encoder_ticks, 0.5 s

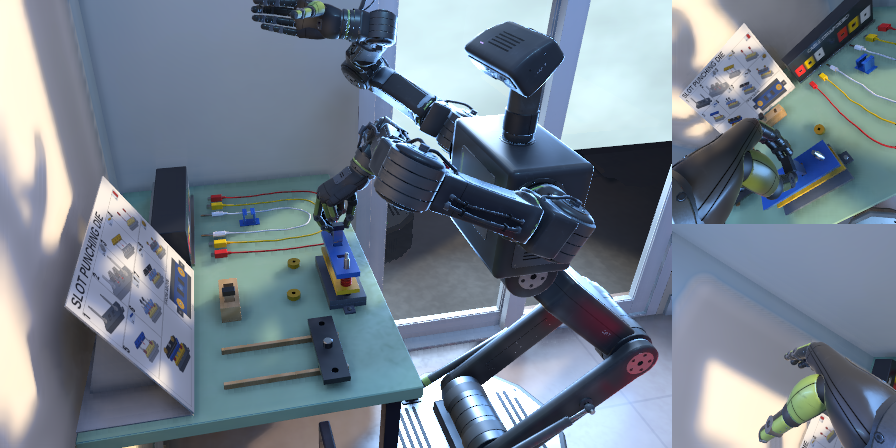R joints 116 52 -61 122 -144 89 -24, 469 -206 564, 85 51 17, 51 -86 2, 96, tips 15 -12 123, 21 106 124, 4 106 125, -13 107 122, -28 104 102. L joints 116 6 -96 113 79 -88 107, 379 -65 145, -2 2 -100, -100 1 2, 21, tips 15 -25 124, 23 -62 126, 7 -61 126, -10 -43 56, -22 -42 51. Torso joints 304. Camera 608 1001 815, -18 -83 -52, -98 21 0
3365,2644,1358,3439,411,3056,1774,96,15,-12,123,21,106,124,4,106,125,-13,107,122,-28,104,102,3371,2116,955,3338,2944,1049,3266,21,15,-25,124,23,-62,126,7,-61,126,-10,-43,56,-22,-42,51,304

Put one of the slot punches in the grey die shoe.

3365,2644,1359,3439,412,3056,1774,96,15,-12,123,21,106,124,4,106,125,-13,107,122,-28,104,102,3342,2107,926,3351,2903,1061,3295,6,16,-40,120,22,-54,123,6,-54,123,-10,-43,55,-22,-42,51,304
